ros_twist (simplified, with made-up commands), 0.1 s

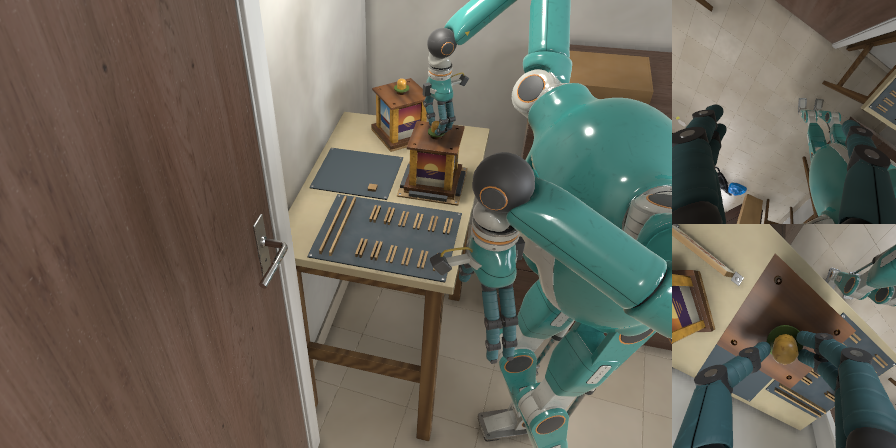R 201 -472 193, 0 0 -100, -25 97 0, 29, tips 0 -24 146, 12 22 147, -12 22 147. L 398 351 417, 0 -1 -100, 0 -100 1, 126, tips 0 75 145, 12 -74 147, -12 -74 147. Base. Camera 671 896 1111, -10 -74 -66, -98 17 -5

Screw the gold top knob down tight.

right_twist: {linear: {x: 0.006, y: 0.003, z: 0.001}, angular: {x: 0.01, y: 0.00, z: 2.05}}
right_gripper: {position: 0.029}
right_thumb: {thumb_x: 0.000, thumb_y: 0.000, thumb_z: 0.000}
right_index: {index_x: 0.000, index_y: 0.000, index_z: 0.000}
right_middle: {middle_x: 0.000, middle_y: 0.000, middle_z: 0.000}
left_twist: {linear: {x: 0.000, y: 0.000, z: 0.000}, angular: {x: 0.00, y: 0.00, z: 0.00}}
left_gripper: {position: 0.126}
left_thumb: {thumb_x: 0.000, thumb_y: 0.000, thumb_z: 0.000}
left_index: {index_x: 0.000, index_y: 0.000, index_z: 0.000}
left_middle: {middle_x: 0.000, middle_y: 0.000, middle_z: 0.000}
cmd_vel: {linear: {x: 0.000, y: 0.000}, angular: {z: 0.00}}
